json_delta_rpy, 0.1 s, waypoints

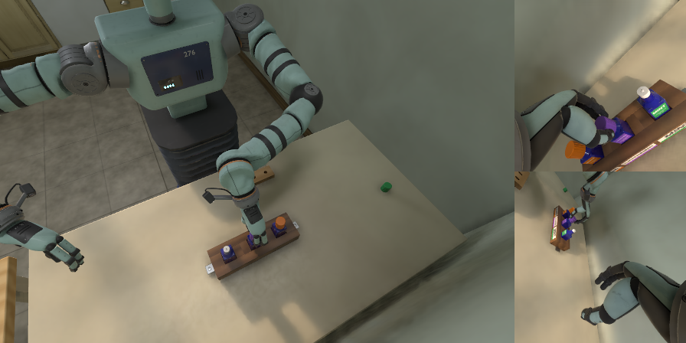R 466 -390 207, 38 -4 -92, 66 71 24, 45, tips 13 10 105, 21 67 105, 5 68 105. L 563 -6 104, 0 0 -100, -99 -10 0, 19, tips 13 -23 104, 20 -54 105, 5 -56 105. Base. Camera 750 -101 724, -48 26 -83, 46 89 1

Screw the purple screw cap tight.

{"right": {"position": {"x": 0.1, "y": 0.4, "z": 0.1}, "rotation": {"roll": 0.3, "pitch": 0.0, "yaw": -0.5}, "thumb": {"thumb_x": -0.7, "thumb_y": 0.4, "thumb_z": 0.0}, "index": {"index_x": -0.1, "index_y": -0.3, "index_z": 0.6}, "middle": {"middle_x": 0.0, "middle_y": 0.2, "middle_z": 0.0}}, "left": {"position": {"x": 0.3, "y": 0.2, "z": 0.0}, "rotation": {"roll": 0.0, "pitch": 0.0, "yaw": -25.7}, "grip": 0.04, "thumb": {"thumb_x": 0.5, "thumb_y": -15.5, "thumb_z": -4.5}, "index": {"index_x": -1.1, "index_y": 7.5, "index_z": -2.0}, "middle": {"middle_x": 0.0, "middle_y": 7.5, "middle_z": -2.5}}, "base": {"forward": 0.7, "left": -0.6, "turn_left": 0.0}}
